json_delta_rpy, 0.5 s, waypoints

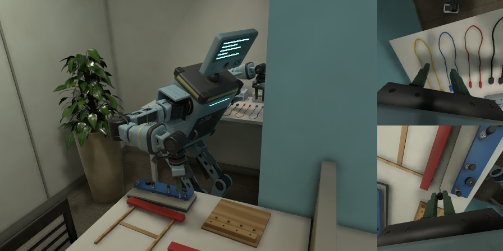R 402 -539 872, 0 0 -100, -79 62 -1, 14. L 114 521 931, -1 1 -100, -99 13 1, 50. Base. Camera 1137 -1180 1547, -66 64 -38, 71 70 -5

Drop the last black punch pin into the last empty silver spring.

{"right": {"position": {"x": -182.4, "y": -22.8, "z": 15.8}, "rotation": {"roll": 0.2, "pitch": 0.3, "yaw": 0.0}, "grip": 0.06}, "left": {"position": {"x": 0.0, "y": 0.1, "z": 0.0}}}
